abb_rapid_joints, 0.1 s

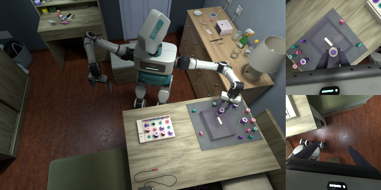R joints -15 124 30 107 -56 90 -149, 381 -355 252, 0 0 -100, 0 -100 0, 128. L joints 119 102 -93 97 -90 103 -15, 335 587 187, 23 -3 -97, -17 -99 -1, 37. Torso joints 304. Base. Camera 1007 124 1375, -49 -12 -86, -22 98 -1
T_ROB_R: MoveAbsJ [-15.5,123.5,30.1,107.2,-56.0,90.4,-149.2], vmax, fine, tool0;
T_ROB_R: g_MoveTo 128.0;
T_ROB_L: MoveAbsJ [119.4,102.3,-92.6,97.1,-89.9,103.5,-14.6], vmax, fine, tool0;
T_ROB_L: g_MoveTo 36.6;
Set_torso [304.0];
Set_base [0.0,0.0,0.0];

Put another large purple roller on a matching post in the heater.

T_ROB_R: MoveAbsJ [-15.4,123.5,30.1,107.2,-56.0,90.4,-149.2], vmax, fine, tool0;
T_ROB_L: MoveAbsJ [117.6,99.8,-92.5,104.0,-87.0,101.3,-4.9], vmax, fine, tool0;
T_ROB_L: g_MoveTo 26.7;
Set_base [-0.1,0.0,0.0];
